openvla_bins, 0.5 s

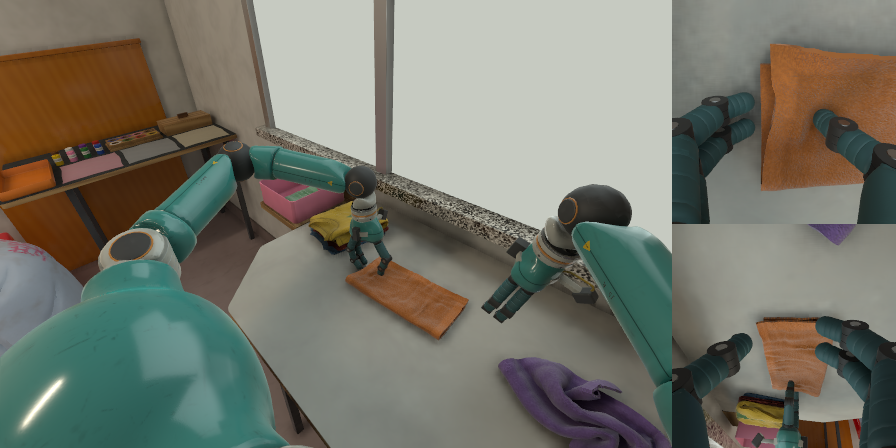R 300 131 602, -8 61 78, -69 53 -49, 49, tips 0 -34 145, 12 32 147, -12 33 147. L 89 107 862, 15 85 50, 71 26 -65, 46, tips 0 32 146, 12 -31 147, -12 -31 147. Base. Camera 598, -8 -83 -56

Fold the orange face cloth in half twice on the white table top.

128 128 128 128 128 128 100 128 128 128 128 128 128 128 128 128 131 129 126 128 128 128 66 128 121 126 128 133 127 128 133 127 128 128 128
